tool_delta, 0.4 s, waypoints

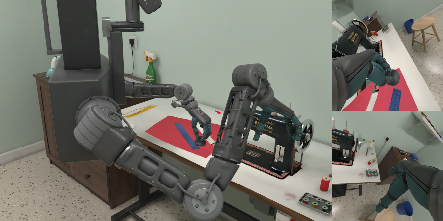R 327 474 964, 0 100 0, 99 0 17, 96, tips 15 -12 123, 21 106 124, 4 106 125, -12 107 122. L 154 722 1455, 0 100 0, -82 0 57, 9, tips 16 -36 123, 23 -60 125, 6 -59 125, -10 -43 56. Base. Camera 801, 0 38 93, 100 0 0

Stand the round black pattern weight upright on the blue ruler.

R500500500500500500500t500500500i500500500m500500500r500500500 L450590501500501528491t499483494i499508497m500510495r500501501 B500500500
